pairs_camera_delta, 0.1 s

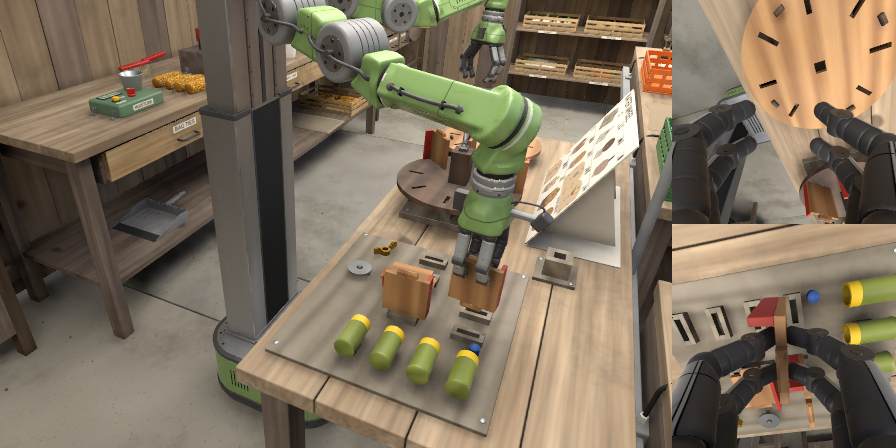R 225 78 807, -1 86 51, -57 42 -71, 1, tips 18 -10 144, 18 7 144, -18 8 144, -18 -9 144. L 424 -440 1494, -11 89 43, 69 38 -61, 50, tips 18 33 147, 18 -33 147, -18 -33 147, -18 33 147. Base. Camera 1414, 1 -86 -52

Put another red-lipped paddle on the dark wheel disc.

R: position x=+3 y=-34 z=+18 rotation rx=-0.4 ry=+6.9 rz=+4.3 grip=-1 thumb thumb_x=+0 thumb_y=+0 thumb_z=+0 index index_x=+0 index_y=+0 index_z=+0 middle middle_x=+0 middle_y=+0 middle_z=+0 ring ring_x=+0 ring_y=-1 ring_z=+0 | L: position x=+0 y=+0 z=+0 grip=+1 thumb thumb_x=+0 thumb_y=+0 thumb_z=+0 middle middle_x=+0 middle_y=+0 middle_z=+0 ring ring_x=+0 ring_y=+0 ring_z=+0 | base forward=+0 left=+0 turn_left=+0.0
